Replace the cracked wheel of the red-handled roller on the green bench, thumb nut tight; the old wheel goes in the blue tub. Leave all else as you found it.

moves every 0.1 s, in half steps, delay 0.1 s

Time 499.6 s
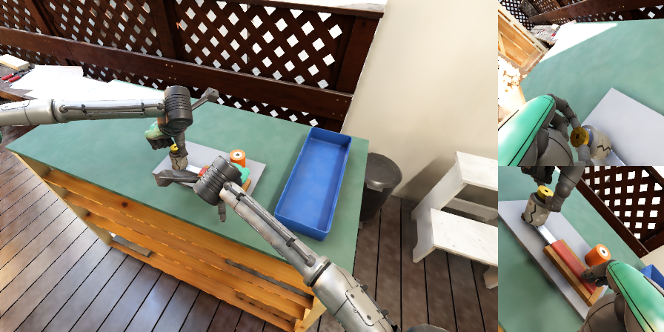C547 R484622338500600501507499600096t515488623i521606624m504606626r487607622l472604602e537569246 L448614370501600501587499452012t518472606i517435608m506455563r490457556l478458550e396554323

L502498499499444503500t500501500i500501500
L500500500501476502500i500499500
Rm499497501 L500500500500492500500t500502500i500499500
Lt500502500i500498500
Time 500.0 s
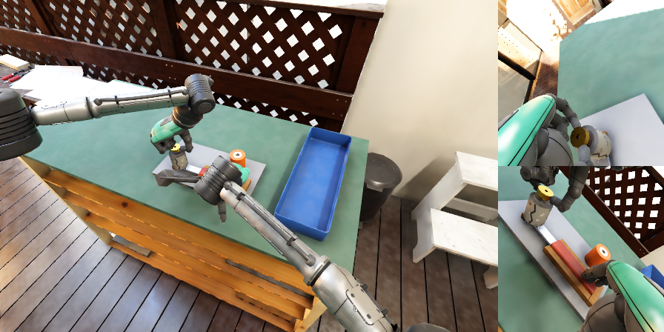C547 R484622338500600501507499600096t515488623i521606624m504606625r487607622l472604602e537569246 L448613370500600501599500486014t517474607i517434608m506455563r490457556l478458550e402555323

Lt499504500i499496500
L500500500t500504499i499496499
Rm500497501 L500500500500502500500t500502499m500501503r500501502l500501501
L498498501500534500500m500501507r500504504l501502505
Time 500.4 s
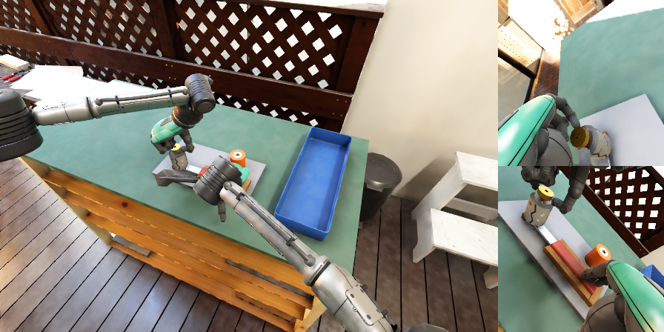C547 R484622338500600501507499600096t515488623i521606624m504606625r487607622l472604602e537569246 L448613370500600500599500486021t517478606i517430608m506455563r490457556l478458550e402555323

L498500501500578500500t500499500m500502507r500501505l500501504
L496500501500606500500m500501507r500501503l500500504e418472489
L498500501500614500500m500500505r500499505l501501504
L499498503500616500500
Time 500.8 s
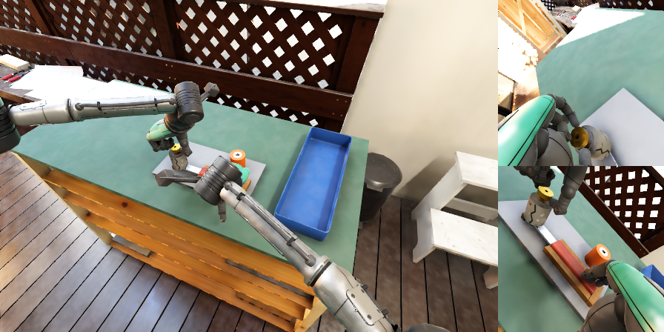C547 R484622338500600501507499600096t515488623i521606624m504606625r487607622l472604602e537569246 L448613370500600500576500435019t517477606i517429607m506457571r490459561l478459555e387550321

L500500500498616501500l501501503
L500500500500616500500m500500501r500500502
L501500502499616498500
L499500503499610498500r500501501
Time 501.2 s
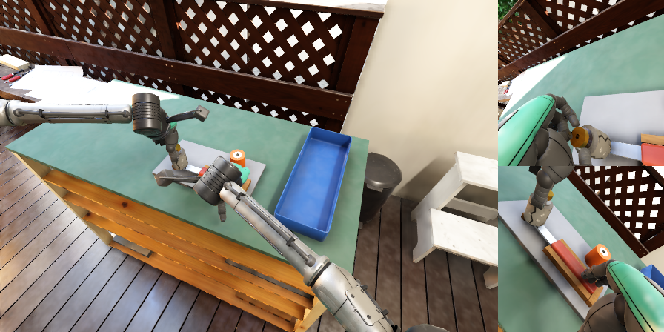C547 R484622338500600501507499600096t515488623i521606624m504606625r487607622l472604602e537569246 L448614370499600500503500400019t517477606i517429607m506457574r490459565l479461559e370545313

L499500503499602498500r500501501
L501500502499592498500
L501498504499584496500
L499498504499578496500
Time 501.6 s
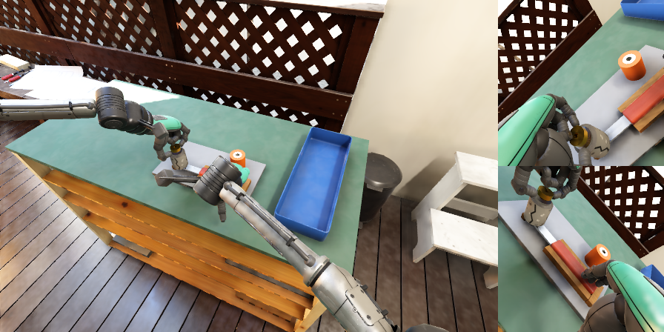C547 R484622338500600501507499600096t515488623i521606624m504606625r487607622l472604602e537569246 L448614370499600500437499422019t517477606i517429607m506457574r490460566l479461559e363542309

L499498504499574498500e510494509
L501500504499576498500
L503498503499578498500
L503500501498582501500
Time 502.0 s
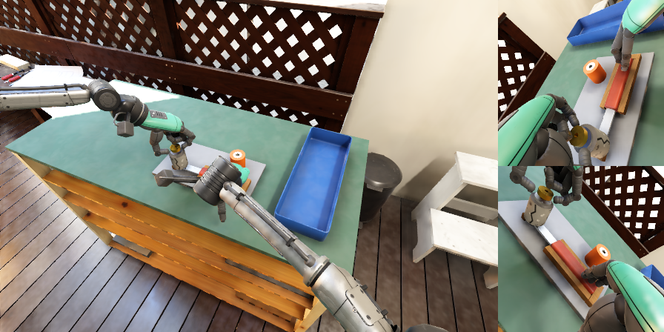C547 R484622338500600501507499600096t515488623i521606624m504606625r487607622l472604602e537569246 L448613371500600500406500466019t517477606i517429607m506457574r490460566l479461559e366543311

L504498499500594500500
L504500499499608498500
L504500499499616498500
Rm501497501 L504500499498618501500
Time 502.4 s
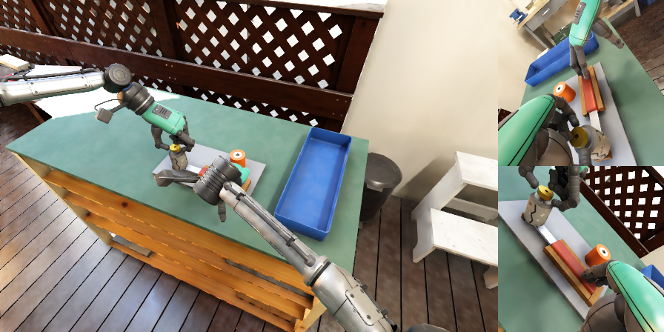C547 R484622338500600501507499600096t515488623i521606624m504606625r487607622l472604602e537569246 L448613371500600500406500534019t517477606i517429607m506457574r490460566l479461559e381548319

L502500499498618501500e631508534
L501498497501618502500
Rm500498501 L499498498501618502500
L499498498501608502500t500497500i500503500
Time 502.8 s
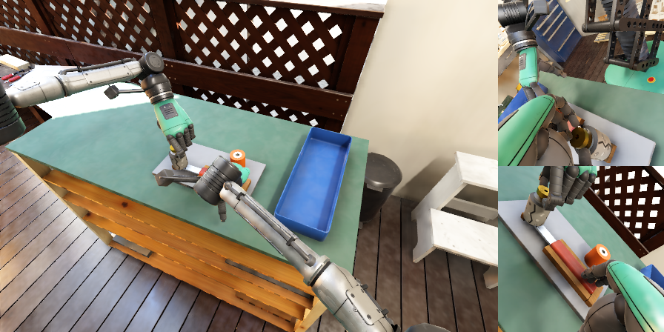C547 R484622338500600501507499600096t515488623i521606624m504606625r487607622l472604602e537569246 L449613370501600500463500593019t517477606i517429607m506457574r490460566l479461559e407549325

L500498500499576503500t500495500i500505500
L498500501501542504500
L496500501501518504500t500502500i501505500
Rm500498500 Li501505500
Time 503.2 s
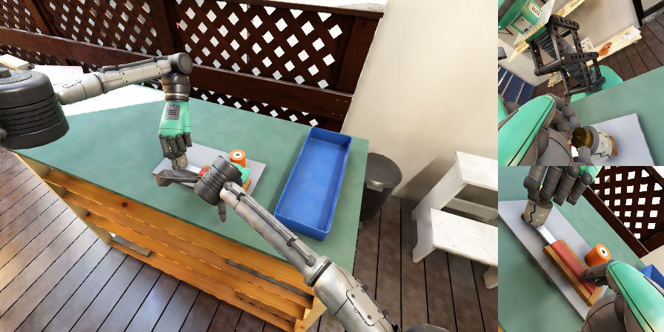C547 R484622338500600501507499600096t515488623i521606624m504606626r487607622l472604602e537569246 L449613370501600499510500600014t517474606i517433608m506457574r490460566l479461559e416549325

Li501505500
L501500502t500498499i500501499
Lt500495499i500502498m500500497r500500498l500500498
L501500502500490500500t500496499r500500497
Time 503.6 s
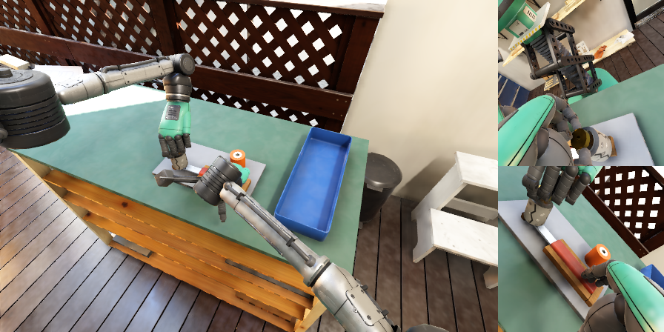C547 R484622338500600501507499600096t515488623i521606624m504607625r487607622l472604602e537569246 L449613370500600500511500599015t517476606i518436608m506457574r490460566l479461559e416549325

L501502502502450499500t500497500i500504499m500500497r500500497l501500497e463498503
L499502503503408501500m500500497r500500497
L498500501500388500500i501505499m500500497r500500497l501500498
Rm499498501 L498500501499382498500t500497499i501506498m500500497r500500497l500500498e371502485
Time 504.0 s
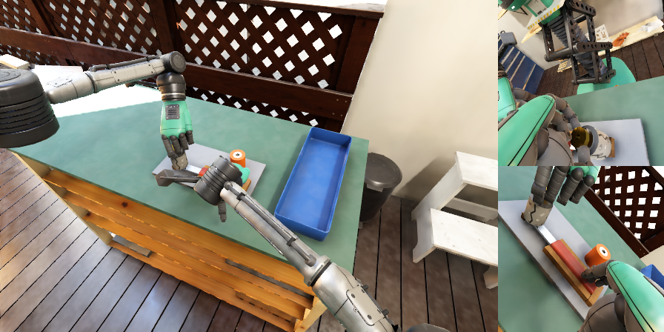C547 R484622338500600501507499600096t515488623i521606624m504606625r487607622l472604602e537569246 L449613371499600501468499595012t517473606i518435608m506457570r490460562l479461556e403549325

L499500503499382498500m500500497r500500497l500500498
L496500501500382500500t501496498i501506497m500500497r500500497l500500498
L496500501502382499500m500500497l500499498
L497500499501384497500i501506498m500500497r500499498e396470454
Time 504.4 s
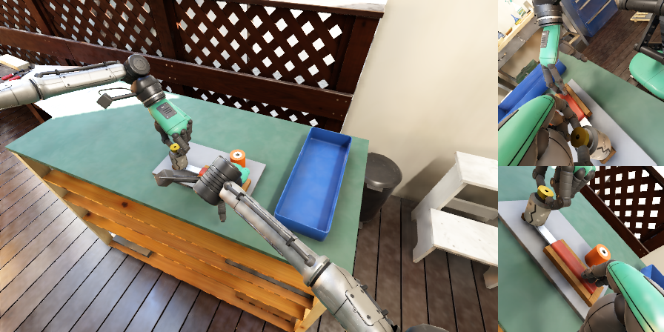C547 R484622338500600501507499600096t515488623i521606624m504606625r487607622l472604602e537569246 L448613371499600500408499540012t517473606i518435607m506457566r491460559l479461553e378548318

L497500499501396497500m500499498l500499499
L497500499502408499500
L497502499502416499500m500499499r499499499l500499499
L497500499502422499500
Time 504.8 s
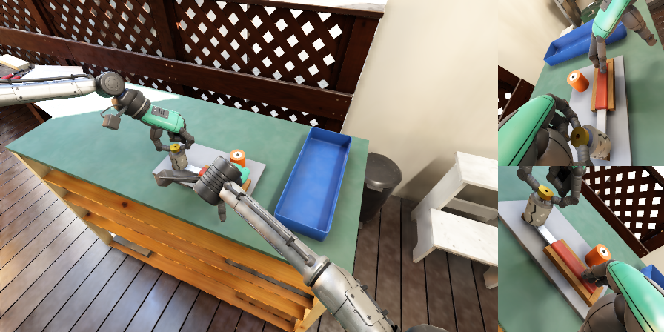C547 R484622338500600501507499600096t515488623i521606624m504606625r487607622l472604602e537569246 L448613371499600500405499470012t517472606i518435608m506456563r491459557l479459552e365542310

L497500499502424499500
L499500498500424500500r500498499l500499499
Rm500498501 L499500498500420500500
L499500498502418499500
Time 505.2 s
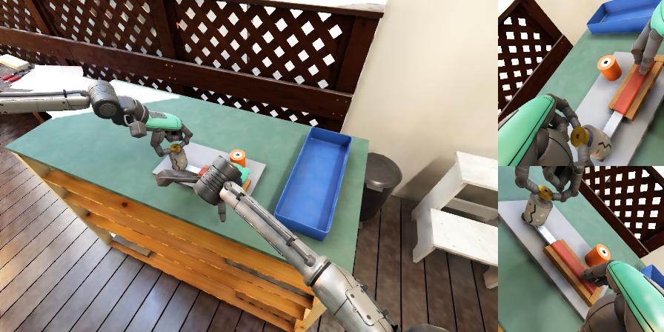C547 R484622338500600501507499600096t515488623i521606624m504606625r487607622l472604602e537569246 L447613371500600499434499425012t517472606i518435608m506455563r490458556l478458551e363542309

L499500498503410501500
L499500498503398501500e545516531
L500500500503386501500
L502498499501382502500
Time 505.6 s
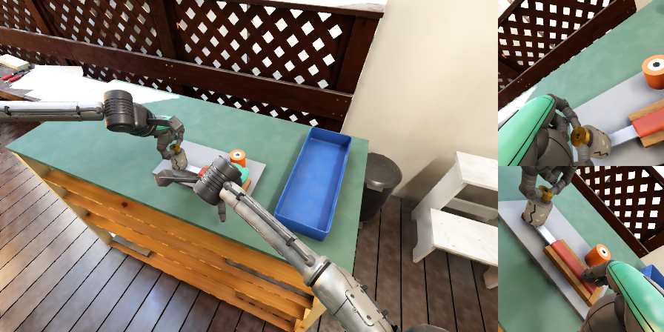C547 R484622338500600501507499600096t515488623i521606624m504607625r487607622l472604602e537569246 L447613371501600500496500400012t517472606i518435608m506455563r490457556l478458551e371545314

L501498497501382502500e591526542
L501498497501382502500
L501498497499382504500
L501500497499382503500
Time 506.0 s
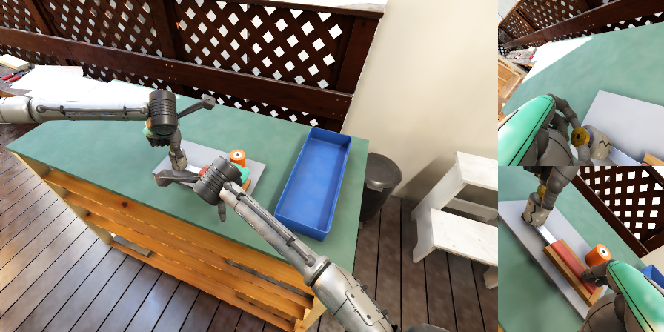C547 R484622338500600501507499600096t515488623i521606624m504607626r487607622l472604602e537569246 L447613370501600500572499430012t517472606i518435608m506455563r490457556l478458551e390551322

L501500497499400503500t500498499i501504499e581520511
L501500497499436503500t500499500i500501500
L500498500499468503500t500501500i500499500
Rm499498500 L500500500500488500500t500502500i500499500
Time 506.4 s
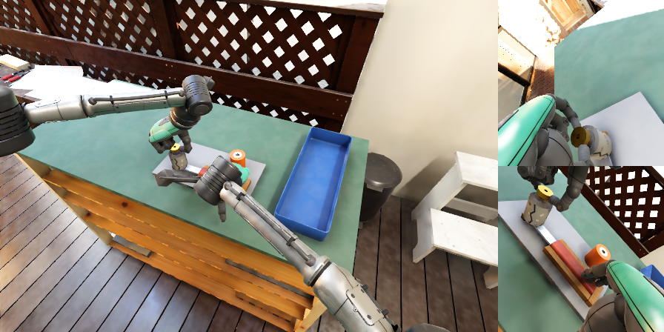C547 R484622338500600501507499600096t515488623i521606624m504606626r487607622l472604602e537568246 L448613370500600500599500483013t517472607i518434609m506455563r490457556l478458551e401554323

Lt500503500i500498500
Lt500503500i500497500
Lt499504499i499496499
Lt499502499m500501504r500501504l500502503
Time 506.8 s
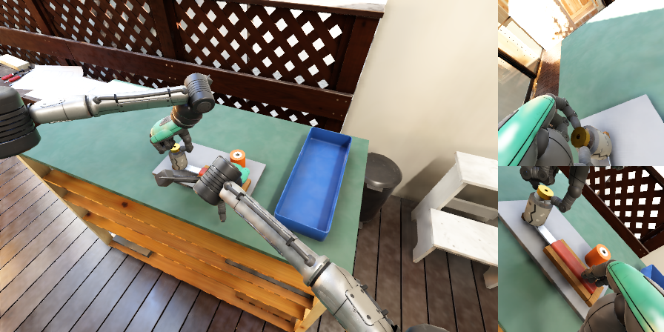C547 R484622338500600501507499600096t515488623i521606624m504607625r487607622l472604602e537569246 L448613370500600500599500486018t517476607i518431608m506455563r490457556l478458551e401554323

L500500500500522500500t500501500m500502507l500501503
L498500501500564500500m500502507r500502507l501502506
Rm500497501 L498498501500600500500m500500506l500501504
L498498501500614500500m500499505r500499503l500500503e410470486
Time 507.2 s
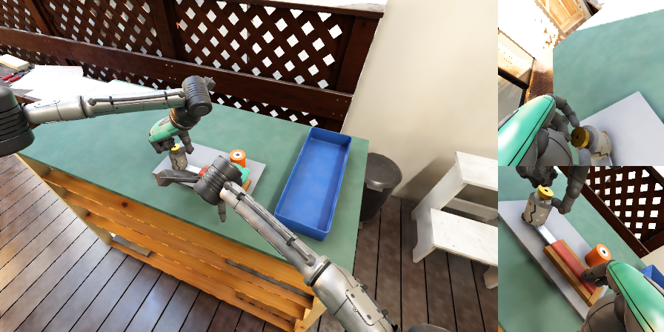C547 R484622338500600501507499600096t515488623i521606624m504606625r487607622l472604602e537569246 L448613370500600500591500458019t517478607i517429608m506458570r490459562l478460555e393552322

L498500501500616500500r500500502l500500502
L499500503498616501500r500500502
L501500502498616501500r500501502
L501500502499616498500l501500501
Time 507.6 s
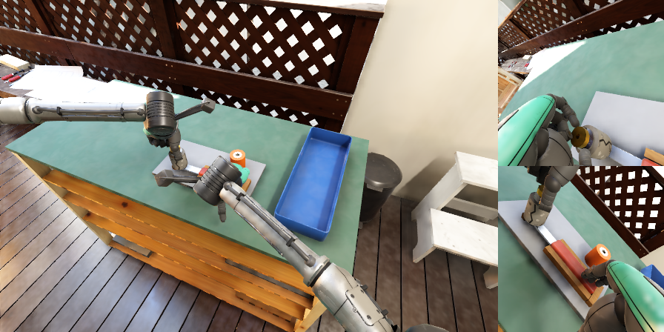C547 R484622338500600501507499600096t515488623i521606624m504607625r487607622l472604602e537569246 L447613370499600500530500404020t517478607i517429608m506456574r490459565l478460558e375546316

L500500500499612498500
L499498503499604498500
L501500502499596498500l500501501
L501500504499586496500
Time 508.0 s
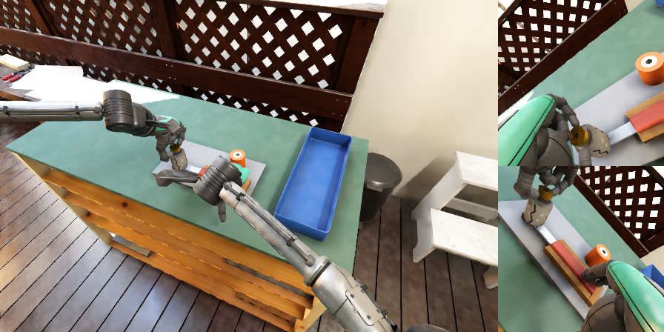C547 R484622338500600501507499600096t515488623i521606624m504607625r487607622l472604602e537569246 L447613370498600500454499411020t517478607i517429608m506456574r490459566l479460559e364542309

L501500504499578496500
L501498504499574498500e506494506
L501498504499576498500
L501498504499578498500
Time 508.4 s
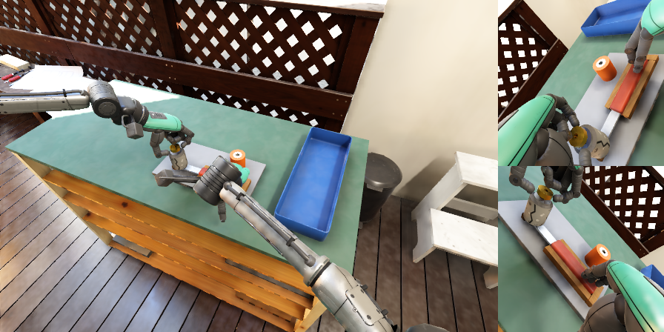C547 R484622338500600501507499600096t515488623i521606624m504607625r487607622l472604602e537569246 L448613371499600500414499450020t517478607i517429608m506456574r490459566l478461560e364541310

L503500501497578499500
L504500499499590498500
L504500499499606498500
L502500499500616500500
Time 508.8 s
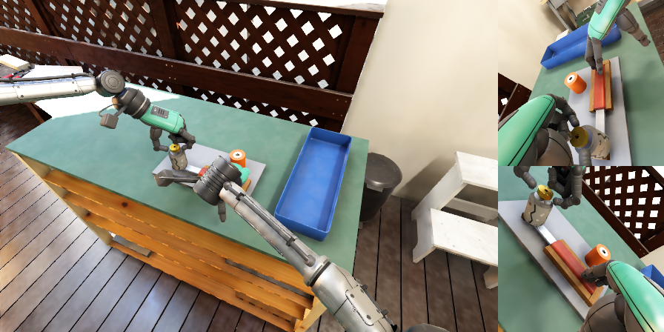C547 R484622338500600501507499600096t515488623i521606624m504607625r487607622l472604602e537569246 L448613371500600500400500508020t517478607i517429608m506456574r490459566l478461560e374546316

Rm500496501 L504498501500618500500e617516547
L504498499500618500500
L502498499498618501500
L499500498499616503500
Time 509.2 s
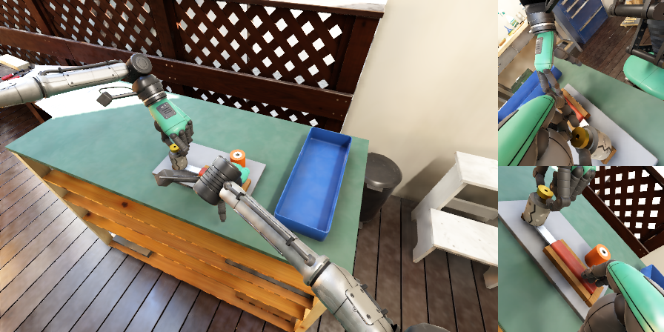C547 R484622338500600501507499600096t515488623i521606624m504606625r487607622l472604602e537569246 L449613371501600500440501580020t517478607i517429608m506456574r490459566l478461560e398549324

L499498498501614504500t500498500i500502500
Rm499497501 L499498498501588504500t501495500i501505500
L500498500501552504500
L498500501501522502500t500496500i500505500
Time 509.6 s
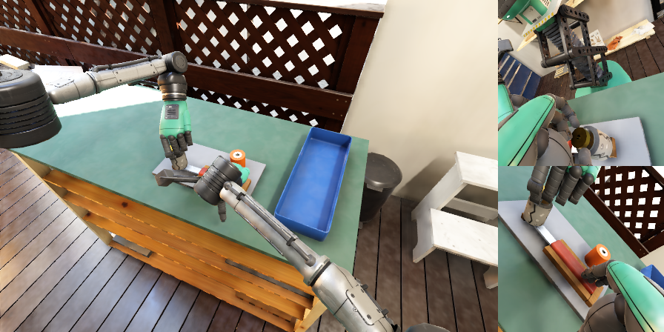C547 R484622338500600501507499600096t515488623i521606624m504606625r487607622l472604602e537569246 L449613370501600499505500600016t517475607i517432608m506456574r490459566l478461560e415549325

L498500501501508502500t499502499i500505500
Li500502500
Lt500499499i500501499
Lt500496499i500503498m500500497r500500498l501499498
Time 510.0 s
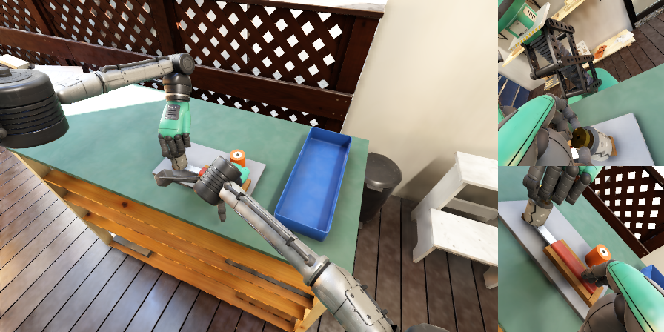C547 R484622338500600501507499600096t515488623i521606624m504606625r487607622l472604602e537569246 L449613370500600500511500599015t517476606i517435608m506456574r490459566l478461560e416549325

L501500502500496500500t501494498i501505497r500500497
Rm500497501 L501500502500462500500m500500497l501500497e477496502
L501500502500418500500t500495499i501507498m500500497r500500497l500500497
L499500503500392500500m500500497r500500497
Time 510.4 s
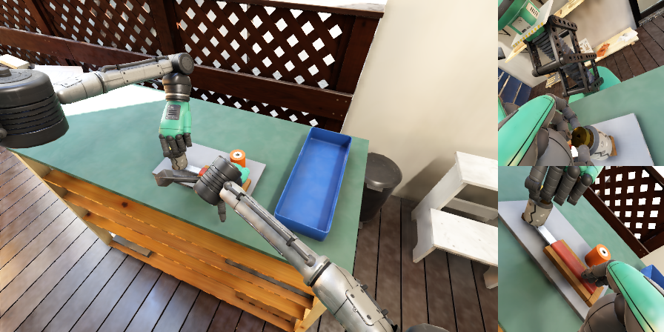C547 R484622338500600501507499600096t515488623i521606624m504606625r487607622l472604602e537569246 L449613370500600500493500600012t517473606i518435607m506456571r490460563l479461557e410548325

L496500501500384500500m500500497r500500497l500500498e374500488
Rm500497500 L498500501502382499500m500500497r500500497l501499498
L498502501502382499500
L498500501501382497500t501496498m500500497r500499497l500499498
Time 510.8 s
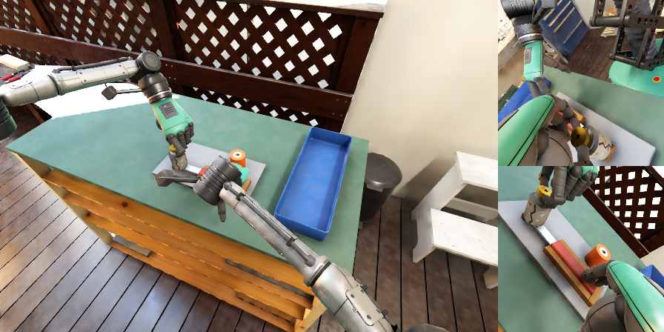C547 R484622338500600501507499600096t515488623i521606624m504606625r487607622l472604602e537569246 L448613371499600501422499563011t516472606i518435608m507456567r490460559l479460554e385548321

L498500501501384497500e395474455
L497500499499394498500
L497502499500406500500m500499498r499499499l500499498
L497502499502414499500
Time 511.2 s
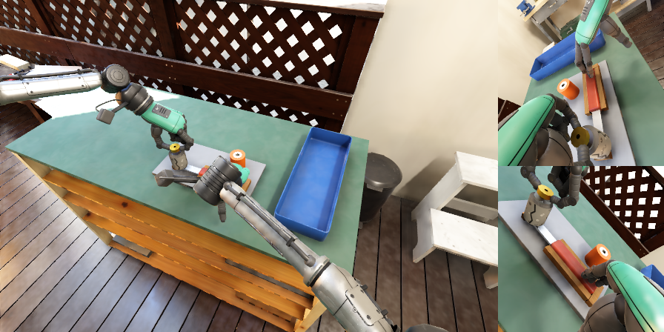C547 R484622338500600501507499600096t515488623i521606624m504607625r487607622l472604602e537569246 L448613371499600499401499490011t517472606i517435608m507456564r490459557l479459552e368543312

L497500499502418499500
Rm500497501 L497502497502422499500r500499499
L499502498502424499500
L499502498502422499500
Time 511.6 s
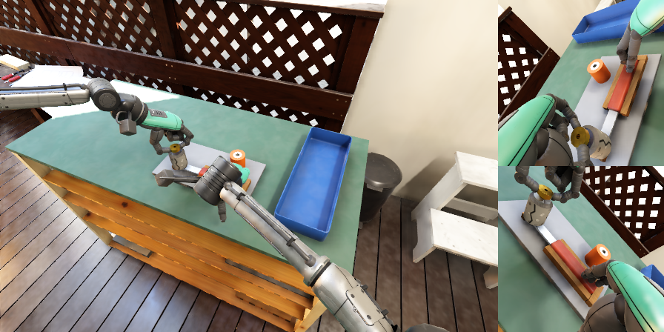C547 R484622338500600501507499600096t515488623i521606624m504607625r487607622l472604602e537569246 L447613371500600499422499438012t517472606i517435608m507455563r490458556l478458551e363541309

L499500498500418500500
Rm500496502 L499500498503412501500
L499500498503402501500e540510528
L499500498503390501500
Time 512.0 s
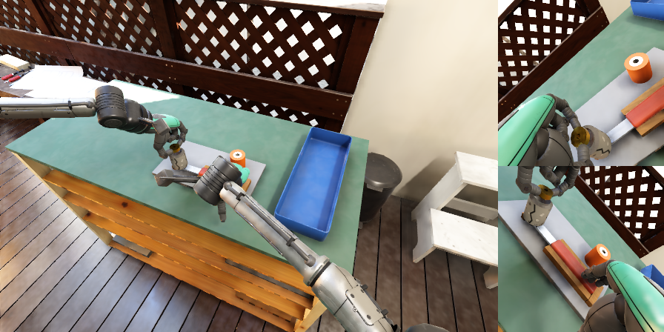C547 R484622338500600501507499600096t515488623i521606624m504606625r487607622l472604602e537569246 L447613371500600499471500404012t517472606i517435608m507455563r490457556l478458551e367543312

L499500498501384502500
L501500497501382502500
Rm499497500 L501500497501382502500
L502498499501382502500e601524532
